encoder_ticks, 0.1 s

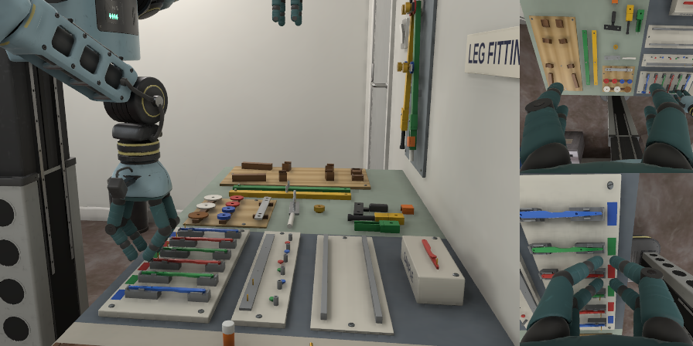R joints 68 81 -118 135 48 -60 -113, 249 -283 40, -1 0 -100, -100 1 1, 8, tips 19 -12 131, 19 12 131, -19 12 131, -19 -12 131. L joints 115 39 -92 102 -68 99 -25, 434 125 400, 0 0 -100, 0 -100 0, 112, tips 19 66 131, 19 -66 131, -19 -66 131, -19 66 131. Torso joints 790. Base. Camera 515 -957 316, -13 97 -23, 99 13 -1
2822,2975,701,3580,2595,1366,758,8,19,-12,131,19,12,131,-19,12,131,-19,-12,131,3352,2488,1000,3211,1271,3172,1762,112,19,66,131,19,-66,131,-19,-66,131,-19,66,131,790,0,0,2048

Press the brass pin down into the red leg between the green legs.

2818,2973,700,3573,2588,1376,754,8,19,-11,132,19,12,132,-19,11,131,-19,-13,131,3352,2487,1000,3210,1271,3172,1762,112,19,66,131,19,-66,131,-19,-66,131,-19,66,131,790,0,0,2048
